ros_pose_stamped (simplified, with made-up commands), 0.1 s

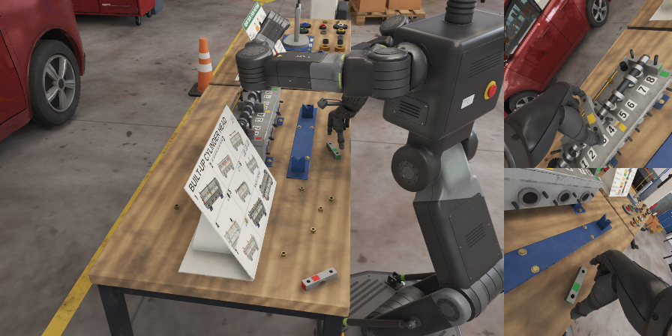R 343 -12 59, -7 4 -100, 89 -45 -8, 71, tips 15 -12 123, 15 104 124, 6 43 74, -10 41 66, -22 39 59. L 591 145 238, -8 -4 -100, -93 -35 9, 60, tips 15 3 125, 15 -98 125, 7 -45 63, -10 -43 56, -22 -42 51. Base. Camera -578 1078 860, 66 -52 -55, -62 -78 -1
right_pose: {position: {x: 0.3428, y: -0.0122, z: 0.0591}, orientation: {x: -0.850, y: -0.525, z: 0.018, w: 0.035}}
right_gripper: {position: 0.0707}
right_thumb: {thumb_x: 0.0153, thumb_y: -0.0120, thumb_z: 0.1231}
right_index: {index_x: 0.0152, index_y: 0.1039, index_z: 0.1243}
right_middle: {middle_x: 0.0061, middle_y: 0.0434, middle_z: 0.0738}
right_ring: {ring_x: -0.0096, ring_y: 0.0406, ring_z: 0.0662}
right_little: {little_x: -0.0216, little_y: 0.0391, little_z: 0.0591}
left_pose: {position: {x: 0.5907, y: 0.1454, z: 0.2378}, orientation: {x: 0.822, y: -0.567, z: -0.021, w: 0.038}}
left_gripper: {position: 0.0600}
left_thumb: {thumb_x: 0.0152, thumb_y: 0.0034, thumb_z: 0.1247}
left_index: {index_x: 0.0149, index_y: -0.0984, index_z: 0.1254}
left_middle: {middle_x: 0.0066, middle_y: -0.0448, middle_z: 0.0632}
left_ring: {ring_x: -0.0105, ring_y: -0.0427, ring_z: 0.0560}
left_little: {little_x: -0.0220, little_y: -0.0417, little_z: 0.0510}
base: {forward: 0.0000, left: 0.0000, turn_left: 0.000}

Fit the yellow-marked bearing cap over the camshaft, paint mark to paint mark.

right_pose: {position: {x: 0.3428, y: -0.0119, z: 0.0593}, orientation: {x: -0.850, y: -0.525, z: 0.018, w: 0.035}}
right_gripper: {position: 0.0702}
right_index: {index_x: 0.0152, index_y: 0.1059, index_z: 0.1235}
right_middle: {middle_x: 0.0064, middle_y: 0.0434, middle_z: 0.0738}
right_ring: {ring_x: -0.0096, ring_y: 0.0406, ring_z: 0.0658}
right_little: {little_x: -0.0213, little_y: 0.0393, little_z: 0.0589}
left_pose: {position: {x: 0.5997, y: 0.1449, z: 0.2354}, orientation: {x: 0.869, y: -0.494, z: -0.017, w: 0.036}}
left_gripper: {position: 0.0452}
left_thumb: {thumb_x: 0.0166, thumb_y: -0.0256, thumb_z: 0.1256}
left_index: {index_x: 0.0159, index_y: -0.0730, index_z: 0.1275}
left_middle: {middle_x: 0.0066, middle_y: -0.0449, middle_z: 0.0631}
left_ring: {ring_x: -0.0107, ring_y: -0.0430, ring_z: 0.0557}
left_little: {little_x: -0.0214, little_y: -0.0410, little_z: 0.0512}
